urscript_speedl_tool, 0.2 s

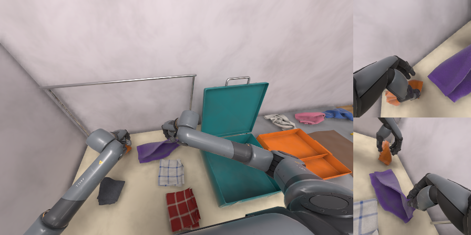R -39 534 380, 0 100 0, -72 0 69, 0, tips 15 40 124, 24 52 125, 6 52 126, -13 48 121. L -277 559 352, -1 100 0, 14 0 -99, 40, tips 17 -19 123, 26 -75 125, 6 -75 125, -15 -75 121. Base. Head -10 45. Camera 682, 0 71 71, 100 0 0

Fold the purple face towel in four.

speedl(in_tool([-0.028, -0.016, 0.020, -0.04, -0.01, 0.67]), a=5) # right
rq_move(255) # right
set_thumb([0.000, 0.000, 0.000]) # right
set_index([0.000, 0.000, 0.000]) # right
set_middle([0.000, 0.000, 0.000]) # right
set_ring([0.000, 0.000, 0.000]) # right
speedl(in_tool([0.057, 0.047, 0.045, 0.00, 0.04, 0.24]), a=5) # left
rq_move(149) # left
set_thumb([0.000, 0.000, 0.000]) # left
set_index([0.000, 0.000, 0.000]) # left
set_middle([0.000, 0.000, 0.000]) # left
set_ring([0.000, 0.000, 0.000]) # left
set_base([0.000, 0.000, 0.00])
set_head([0.00, 0.00])
